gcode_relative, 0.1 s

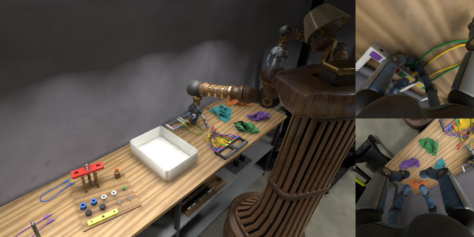R 569 -154 525, 0 0 -100, 81 58 0, 44, tips 0 -32 178, 31 0 179, 0 31 178, -32 0 179. L 711 416 19, -4 8 -100, -82 -57 -1, 163, tips 0 148 155, 15 0 177, 0 -34 132, -14 -1 177. Base. Camera -901 1089 1170, 80 -26 -54, -28 -96 5

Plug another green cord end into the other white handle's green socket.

T1 G91 G1 X0.0 Y0.0 Z0.0 A0.0 B0.0 C0.0 S43.6
T2 G91 G1 X1.0 Y0.5 Z0.8 A0.0 B0.0 C0.0 S162.9
